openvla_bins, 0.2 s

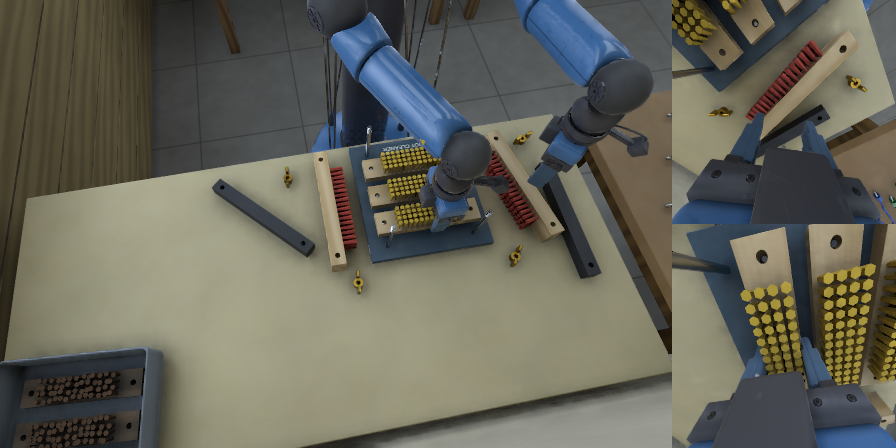R 205 -20 816, 2 39 92, -16 -91 38, 47. L 405 -107 763, 1 39 92, 60 -74 30, 56. Base. Camera 789, -1 -39 -92

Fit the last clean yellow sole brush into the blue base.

128 130 132 128 128 128 102 128 128 128 128 128 128 151 128 128 128
